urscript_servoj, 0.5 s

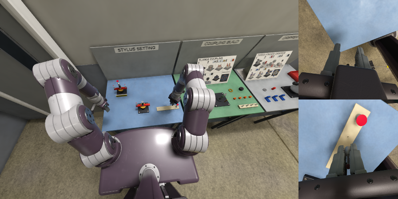R joints 13 49 36 82 0 13 -141, 427 -272 958, 0 0 -100, -78 -62 0, 13. L joints 19 24 35 105 0 16 -54, 372 297 1081, 1 0 -100, -56 -83 -1, 34. Torso joints 934. Base. Camera 9 -7 1793, 50 -5 -86, -11 -99 0
servoj([0.2228, 0.8589, 0.6324, 1.4294, -0.0085, 0.2204, -2.4536]) # right
rq_move(220) # right
servoj([0.3342, 0.4171, 0.6050, 1.8354, 0.0023, 0.2758, -0.9350]) # left
rq_move(163) # left
set_torso([0.934])
set_base([0.000, 0.000, 0.0000])

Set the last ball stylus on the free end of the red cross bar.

servoj([0.1629, 0.8483, 0.6367, 1.4414, -0.0118, 0.2163, -2.4954]) # right
rq_move(255) # right
servoj([0.3354, 0.4172, 0.6052, 1.8354, 0.0038, 0.2754, -0.9377]) # left
set_base([0.000, 0.000, 0.0001])
